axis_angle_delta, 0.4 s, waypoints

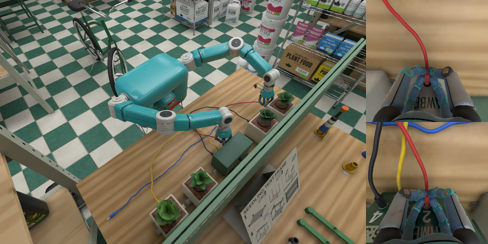R 547 43 876, 14 -2 -99, 76 65 10, 11, tips 0 -10 120, 10 0 120, 0 14 122, -15 0 122. L 575 466 876, 16 -2 -99, -64 76 -12, 11, tips 0 10 122, 10 0 122, 0 -14 123, -15 0 123. Base. Camera 770 -479 1791, -43 41 -80, 72 69 -3

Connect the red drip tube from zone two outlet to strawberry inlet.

right position: 0.0 0.1 -0.1; rotation: -0.09 -0.99 0.05 9.8; gripper: 0.1; thumb: 0.0 -0.3 0.2; index: 0.2 0.0 0.1; middle: 0.0 -0.2 -0.1; ring: 0.3 0.0 -0.1
left position: 0.1 0.1 -0.2; rotation: -0.08 -1.00 0.06 9.1; gripper: 0.0; thumb: 0.0 0.2 -0.1; index: 0.1 0.0 -0.2; middle: 0.0 0.3 -0.2; ring: 0.3 0.0 -0.2
